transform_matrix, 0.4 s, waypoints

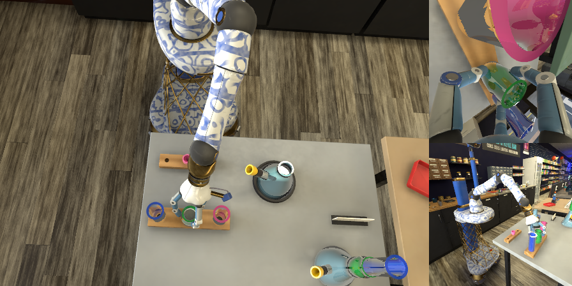R 726 -44 79, 52 -18 -84, 51 -71 47, 50, tips 0 -34 146, 25 14 145, -30 19 146. Camera 876 -33 1082, -35 7 -93, 9 100 5
matrix: 0.686 0.513 0.516 0.726 0.674 -0.715 -0.185 -0.044 0.274 0.475 -0.836 0.079; gripper: 0.050; thumb: 0.000 -0.034 0.146; index: 0.025 0.014 0.145; middle: -0.030 0.019 0.146

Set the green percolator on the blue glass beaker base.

matrix: 0.685 0.513 0.517 0.726 0.675 -0.714 -0.186 -0.044 0.274 0.476 -0.836 0.093; gripper: 0.035; thumb: 0.000 -0.020 0.142; index: 0.012 0.008 0.140; middle: -0.012 0.006 0.139
